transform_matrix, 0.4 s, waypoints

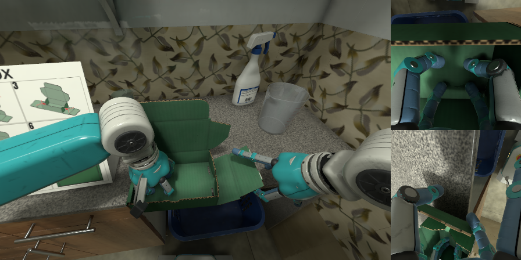R 323 -162 59, 41 22 -88, -77 61 -21, 47, tips 0 -30 123, 92 0 112, 0 30 123, -90 0 114. L 327 94 17, 5 -5 -100, -75 66 -7, 38, tips 0 23 124, 28 0 123, 0 -28 123, -28 0 123. Base. Head 0 45. Camera 156 0 383, 71 0 -71, 0 -100 0
right matrix: -0.489 -0.768 0.414 0.323 -0.763 0.606 0.225 -0.162 -0.423 -0.206 -0.882 0.059; gripper: 0.047; thumb: 0.000 -0.030 0.123; index: 0.092 0.000 0.112; middle: 0.000 0.030 0.123; ring: -0.090 0.000 0.114
left matrix: -0.661 -0.748 0.053 0.327 -0.750 0.659 -0.047 0.094 0.001 -0.071 -0.997 0.017; gripper: 0.038; thumb: 0.000 0.023 0.124; index: 0.028 0.000 0.123; middle: 0.000 -0.028 0.123; ring: -0.028 0.000 0.123
base: 0.000 0.000 0.000
head: 0.001 0.784

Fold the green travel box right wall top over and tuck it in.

right matrix: -0.659 -0.722 0.213 0.324 -0.656 0.689 0.307 -0.136 -0.369 0.063 -0.927 0.084; gripper: 0.045; index: 0.095 0.000 0.109; middle: 0.000 0.028 0.122; ring: -0.094 0.000 0.110
left matrix: -0.661 -0.748 0.062 0.327 -0.751 0.658 -0.057 0.094 0.002 -0.084 -0.996 0.009; gripper: 0.040; thumb: 0.000 0.025 0.126
